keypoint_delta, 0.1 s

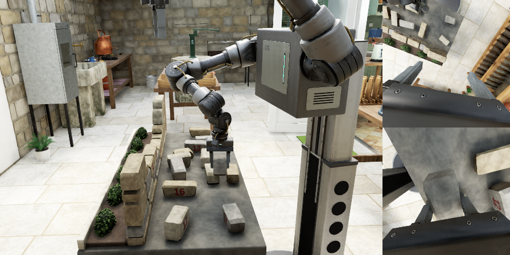R 104 589 1235, 0 100 1, -100 0 8, 56. L -88 31 918, 0 100 0, 19 0 -98, 110. Base. Camera 702, -1 32 95, 100 3 0

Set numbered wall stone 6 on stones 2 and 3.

R456494557488500503512500500 L500500501 B500500500
